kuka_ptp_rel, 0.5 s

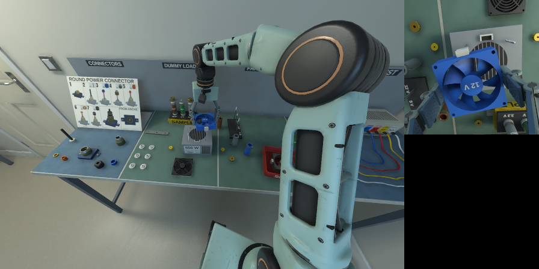R joints -19 32 30 79 -17 74 20, 457 345 172, 1 -1 -100, -50 87 -1, 92. Torso joints 303. Camera -6 166 590, 64 27 -72, 38 -92 0

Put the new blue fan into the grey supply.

PTP_REL {A1 -4.00, A2 0.41, A3 -1.00, A4 -0.08, A5 0.54, A6 -0.72, A7 9.74}
GRIP(81.8)
